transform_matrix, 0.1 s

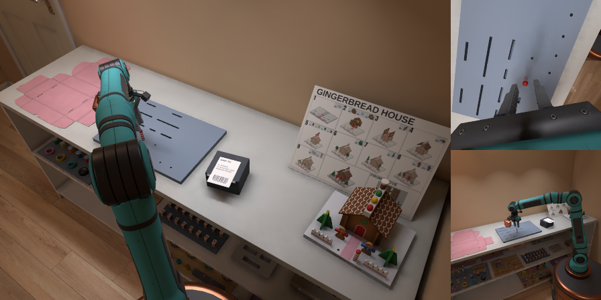R 629 321 99, 2 -14 -99, -98 -20 1, 32. Camera -227 -277 959, 66 21 -72, 25 -97 -5
matrix: 0.203 -0.979 0.025 0.629 -0.968 -0.205 -0.144 0.321 0.146 0.005 -0.989 0.099; gripper: 0.032

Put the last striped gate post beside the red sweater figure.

matrix: 0.204 -0.979 0.027 0.631 -0.969 -0.206 -0.139 0.326 0.141 0.002 -0.990 0.093
